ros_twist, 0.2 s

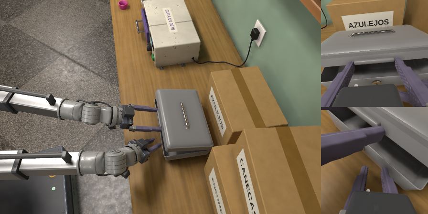R 831 -245 39, 62 42 -67, 56 -83 0, 24. L 855 -183 106, 91 -14 -39, -15 -99 0, 75. Camera 748 -639 884, 15 54 -83, 96 -29 -2

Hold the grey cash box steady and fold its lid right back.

right_twist: {linear: {x: -0.025, y: -0.070, z: 0.039}, angular: {x: 0.13, y: -0.18, z: -0.32}}
right_gripper: {position: 0.027}
left_twist: {linear: {x: 0.002, y: 0.000, z: 0.001}, angular: {x: 0.00, y: 0.00, z: 0.00}}
left_gripper: {position: 0.059}
